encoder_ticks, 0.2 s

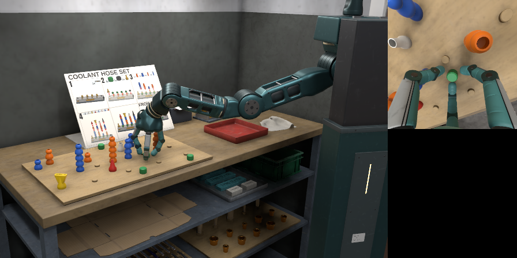R joints -90 63 43 -30 -69 -139, 141 660 30, 8 10 -99, -62 -77 -13, 37, tips 0 -27 153, 23 13 153, -23 13 152. Torso joints 558. Base. Camera -1182 781 548, 93 -20 -31, -21 -98 2
1022,2768,2534,1706,1268,464,37,0,-27,153,23,13,153,-23,13,152,558,0,0,2048

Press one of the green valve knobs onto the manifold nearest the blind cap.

1021,2768,2534,1706,1268,464,27,0,-21,153,19,10,153,-19,10,153,558,0,0,2048
